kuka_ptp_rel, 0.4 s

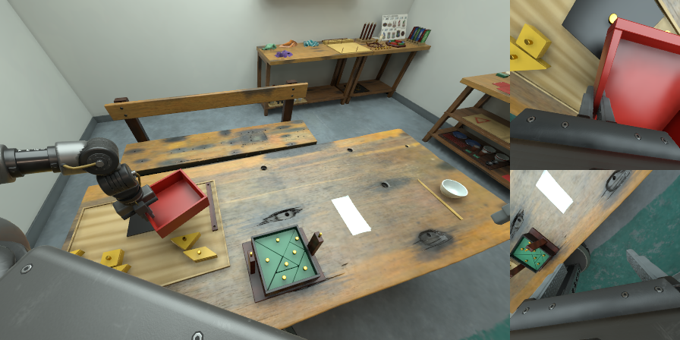R joints -25 132 20 114 -63 29 137, 433 -460 1210, 0 0 -100, 0 -100 0, 110. L joints 78 78 -104 120 -69 -14 10, 335 480 938, -1 0 -100, 87 -50 -1, 8. Torso joints 855. Base. Head 16 48. Camera 126 23 1549, 64 18 -74, 27 -96 0

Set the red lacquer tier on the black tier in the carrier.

R: PTP_REL {A1 -0.04, A2 -0.12, A3 -0.03, A4 0.14, A5 0.05, A6 -0.19, A7 0.06}
L: PTP_REL {A1 10.09, A2 -17.83, A3 -5.89, A4 8.20, A5 -3.81, A6 1.19, A7 0.97}
L: GRIP(0.0)
SET_torso({t1 1.2})
